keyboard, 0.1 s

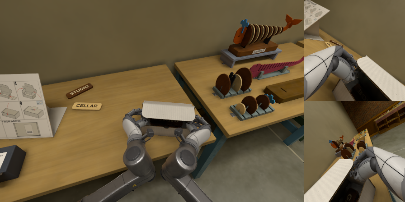R 178 523 396, -9 36 93, 99 -7 13, 0, tips 17 40 134, 26 58 136, 6 56 134, -11 55 130. L -41 524 423, 45 38 81, 84 12 -52, 7, tips 16 -37 133, 25 -62 135, 8 -57 135, -12 -47 60. Base. Head 8 46. Camera 640, 0 72 69, 100 0 0

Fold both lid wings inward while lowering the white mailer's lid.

R> x1 L> a8 r4 s8 z18 thumb -1 3 0 index 1 -6 0 middle 0 -6 0 ring 1 2 3
